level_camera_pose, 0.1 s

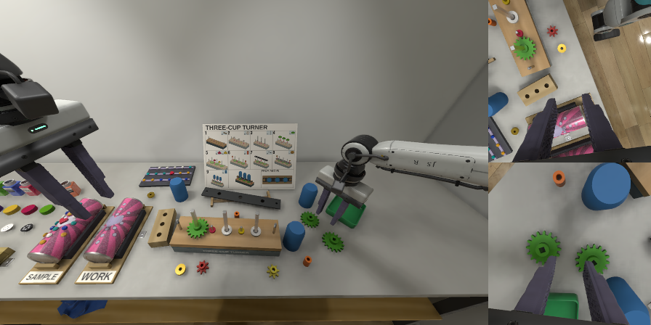R 276 473 320, 0 100 -2, -61 1 79, 40. L -280 243 194, 1 100 1, -24 1 -97, 37. Base. Head 10 38. Camera 572, 0 61 79, 100 0 0
R569618330500600498439501579040 L430561298501600501476501403037 B500500500 E500500

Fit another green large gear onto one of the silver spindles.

R566625338500600500440500580040 L423561293500600500476500403037 E499500
